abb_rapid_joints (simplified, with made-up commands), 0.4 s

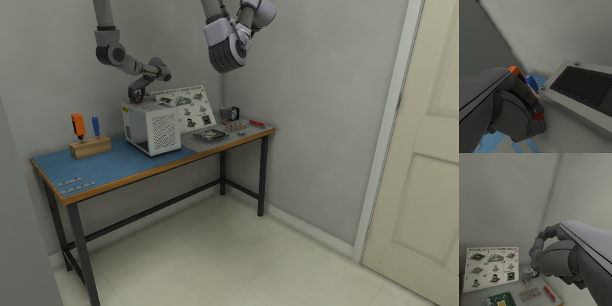R joints -7 21 136 62 -65 -6, 418 -141 1331, 13 60 -79, 75 46 47, 0, tips 33 78 95, 26 110 121, 5 40 64, -11 38 58, -27 36 55. L joints -2 3 77 -31 -101 140, 302 412 1024, 5 17 -98, 73 -68 -8, 8, tips 15 -35 125, 21 -59 126, 5 -57 126, -11 -40 66, -27 -38 59. Torso joints 802. Base. Camera -707 -829 1353, 78 50 -38, 54 -84 1
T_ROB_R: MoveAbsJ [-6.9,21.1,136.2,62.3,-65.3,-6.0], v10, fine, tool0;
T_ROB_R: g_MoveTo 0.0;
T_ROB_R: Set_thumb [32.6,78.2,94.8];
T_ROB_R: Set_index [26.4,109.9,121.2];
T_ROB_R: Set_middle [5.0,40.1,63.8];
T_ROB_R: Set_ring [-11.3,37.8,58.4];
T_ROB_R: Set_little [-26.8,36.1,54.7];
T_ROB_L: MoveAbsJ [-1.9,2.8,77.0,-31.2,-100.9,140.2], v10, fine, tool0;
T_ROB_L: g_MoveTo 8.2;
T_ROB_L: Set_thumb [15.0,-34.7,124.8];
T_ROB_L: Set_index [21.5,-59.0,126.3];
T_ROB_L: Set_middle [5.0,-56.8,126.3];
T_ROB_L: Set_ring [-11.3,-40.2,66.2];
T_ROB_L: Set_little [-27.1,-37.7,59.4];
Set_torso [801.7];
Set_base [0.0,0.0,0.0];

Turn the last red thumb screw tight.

T_ROB_R: MoveAbsJ [-6.9,21.1,136.3,62.3,-65.3,-6.0], v10, fine, tool0;
T_ROB_R: Set_thumb [32.8,78.2,94.8];
T_ROB_R: Set_index [26.0,110.0,121.1];
T_ROB_R: Set_middle [5.0,40.2,64.0];
T_ROB_R: Set_ring [-11.1,37.9,58.3];
T_ROB_R: Set_little [-26.6,35.4,55.3];
T_ROB_L: MoveAbsJ [-3.8,2.1,78.3,-34.9,-97.3,134.4], v40, fine, tool0;
T_ROB_L: g_MoveTo 0.0;
T_ROB_L: Set_thumb [16.0,-44.5,121.9];
T_ROB_L: Set_index [20.5,-51.4,124.0];
T_ROB_L: Set_middle [5.0,-51.2,123.6];
T_ROB_L: Set_ring [-11.3,-40.2,63.2];
T_ROB_L: Set_little [-27.1,-37.7,56.4];
Set_base [0.1,-0.2,0.0];
